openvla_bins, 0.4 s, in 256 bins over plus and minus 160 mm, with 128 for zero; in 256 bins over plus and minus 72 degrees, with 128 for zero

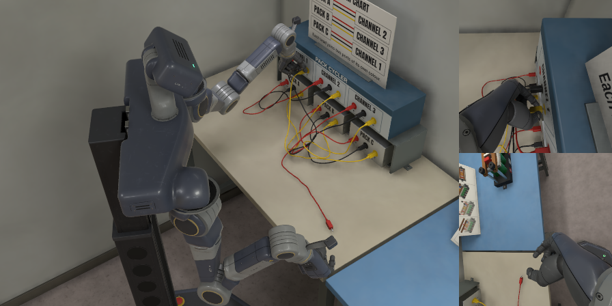R 272 267 1490, 47 -25 85, 29 95 11, 13, tips 15 27 124, 15 67 125, 6 43 74, -10 41 66, -22 39 60. L 280 -318 2104, 72 49 48, 55 1 -83, 0, tips 13 -37 123, 16 -59 126, 6 -45 63, -10 -43 56, -22 -42 51. Base. Camera 2266, -6 -72 -69

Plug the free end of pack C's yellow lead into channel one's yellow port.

128 128 128 128 128 128 35 128 128 128 128 128 128 128 128 128 128 128 128 128 128 128 131 127 128 127 126 128 1 130 128 128 128 128 128 128 128 128 128 128 128 128 128 128 128 128 128
